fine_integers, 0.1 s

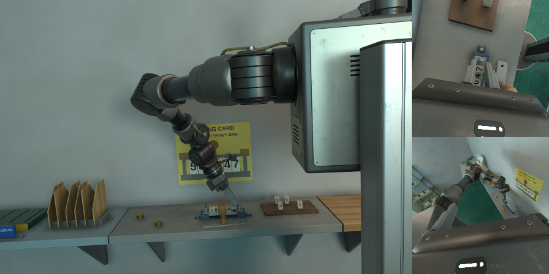R 320 36 589, 7 95 -29, 98 -13 -18, 110. L 509 334 56, 4 -49 -87, -100 -9 0, 19. Base. Camera -656 280 451, 98 12 -13, 11 -99 -7
32010,3635,58859,-15792,-12148,-9817,11000,50942,33447,5607,20195,-18518,5358,1910,0,0,0

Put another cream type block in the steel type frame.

32023,3662,58859,-15792,-12149,-9818,11000,50963,33611,5101,20205,-18515,5359,1304,0,2,1
